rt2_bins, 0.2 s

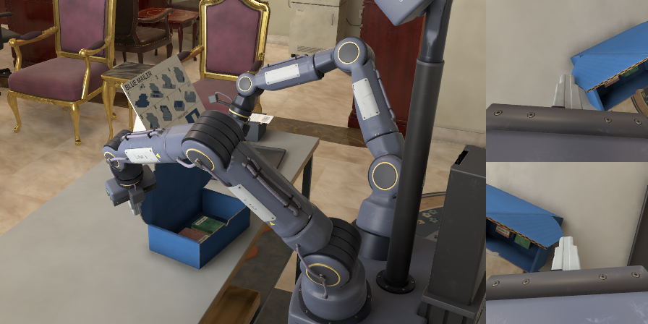R 584 -200 167, 20 35 -92, 47 -85 -22, 0. L 588 188 167, 20 -34 -92, -49 -85 21, 0. Base. Camera -312 1180 945, 46 -77 -44, -85 -52 2

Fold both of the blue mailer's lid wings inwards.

0 115 135 127 126 131 121 255 115 122 126 129 132 136 255 128 128 128
